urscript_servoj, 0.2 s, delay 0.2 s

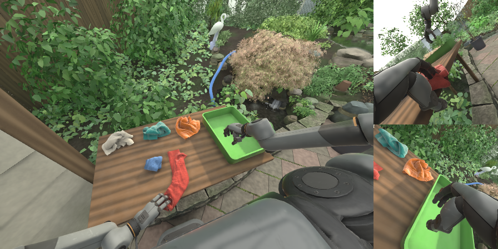R joints 45 108 -97 123 0 -18 100, 440 -399 174, 0 0 -100, 100 0 0, 45, tips 16 16 124, 26 77 125, 6 78 125, -15 78 121. L joints 30 55 -102 92 -119 -37 162, 279 49 -1, 27 -48 -83, -39 74 -55, 65, tips 17 -6 124, 27 -87 125, 6 -88 124, -16 -85 121. Torso joints 771. Base. Camera 125 -27 745, 64 -23 -73, -33 -94 0
servoj([0.7882, 1.8897, -1.6923, 2.1475, 0.0075, -0.3181, 1.7426]) # right
rq_move(136) # right
set_thumb([0.016, 0.016, 0.124]) # right
set_index([0.026, 0.077, 0.125]) # right
set_middle([0.006, 0.078, 0.125]) # right
set_ring([-0.015, 0.078, 0.121]) # right
servoj([0.5281, 0.9633, -1.7776, 1.6018, -2.0827, -0.6484, 2.8352]) # left
rq_move(83) # left
set_thumb([0.017, -0.006, 0.124]) # left
set_index([0.027, -0.087, 0.125]) # left
set_middle([0.006, -0.088, 0.124]) # left
set_ring([-0.016, -0.085, 0.121]) # left
set_torso([0.771])
set_base([0.000, 0.000, 0.0000])

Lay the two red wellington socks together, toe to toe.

servoj([0.7884, 1.8891, -1.6923, 2.1470, 0.0087, -0.3182, 1.7416]) # right
rq_move(135) # right
set_thumb([0.017, 0.017, 0.124]) # right
set_ring([-0.015, 0.077, 0.121]) # right
servoj([0.5376, 0.9805, -1.7588, 1.6492, -2.0299, -0.5517, 2.7798]) # left
rq_move(108) # left
set_thumb([0.016, -0.010, 0.124]) # left
set_index([0.027, -0.082, 0.125]) # left
set_middle([0.006, -0.085, 0.125]) # left
set_ring([-0.016, -0.080, 0.121]) # left
set_base([0.000, 0.000, -0.0001])
